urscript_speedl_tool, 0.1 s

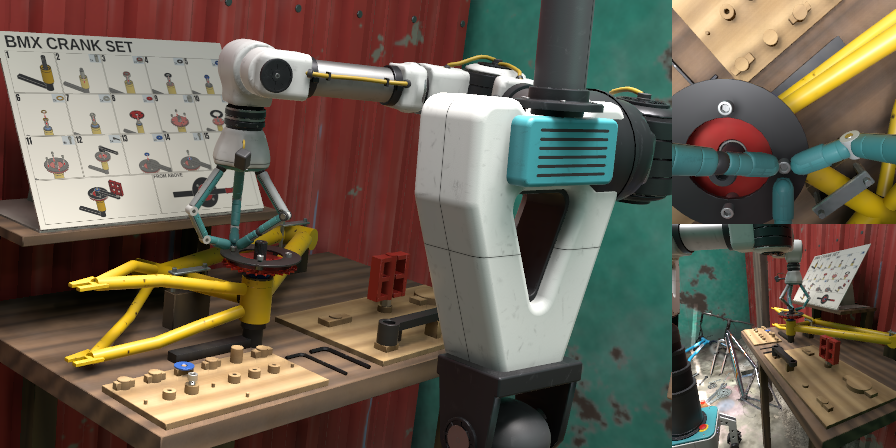R -113 403 1480, 0 100 0, -91 0 41, 11, tips 0 -11 166, 10 6 167, -11 6 167. Base. Camera 531, 2 22 98, 99 -11 0

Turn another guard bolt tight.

speedl(in_tool([0.000, 0.000, 0.000, -0.01, 0.00, -2.00]), a=5)
rq_move(238)
set_thumb([0.000, 0.000, 0.000])
set_index([0.000, 0.000, 0.000])
set_middle([0.000, 0.000, 0.000])
set_base([0.000, 0.000, 0.00])
